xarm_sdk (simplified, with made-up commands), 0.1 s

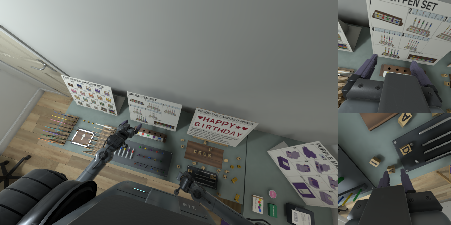R 58 -133 56, 1 -1 -100, -26 -97 0, 33. L 312 301 229, 67 0 -74, 0 -100 0, 94. Base. Camera 210 14 1006, 30 8 -95, 26 -97 0
right.set_servo_cartesian([57.5, -133.2, 56.2, 179.8, -0.4, -15.2])
right.set_gripper_position(300)
left.set_servo_cartesian([312.0, 300.9, 229.0, -179.9, -42.2, -0.1])
left.set_gripper_position(850)
base.move(0.0, 0.0, 0.0)

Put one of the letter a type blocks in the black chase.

right.set_servo_cartesian([54.2, -121.1, 51.4, 179.8, -0.3, -10.9])
left.set_servo_cartesian([311.8, 300.3, 228.9, -180.0, -42.2, -0.1])
base.move(0.0, -0.1, 0.0)
